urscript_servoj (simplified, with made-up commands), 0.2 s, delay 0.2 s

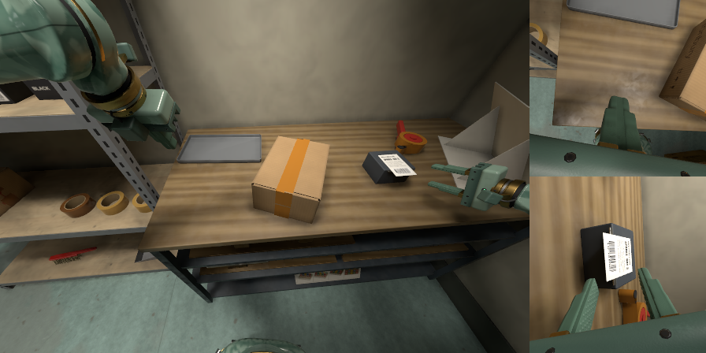R joints 14 62 2 81 126 -54 -134, 562 -496 120, 80 44 -40, 35 20 91, 48. L joints 126 55 -94 125 124 -106 103, 456 221 287, 42 0 -91, 0 -100 0, 0. Torso joints 321. Base. Head 3 45. Camera 154 4 499, 71 4 -71, 5 -100 0
right: servoj([0.2511, 1.0772, 0.0391, 1.4129, 2.1966, -0.9455, -2.3380])
right: rq_move(144)
left: servoj([2.1923, 0.9675, -1.6459, 2.1810, 2.1591, -1.8432, 1.7924])
left: rq_move(255)
set_torso([0.321])
set_base([0.000, 0.000, 0.0000])
set_head([0.0534, 0.7858])

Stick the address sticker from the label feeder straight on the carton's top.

right: servoj([0.3903, 0.8130, 0.0836, 1.2060, 2.2627, -1.0010, -2.6358])
left: servoj([2.1927, 0.9671, -1.6461, 2.1814, 2.1591, -1.8437, 1.7936])
set_base([0.000, 0.000, -0.0001])
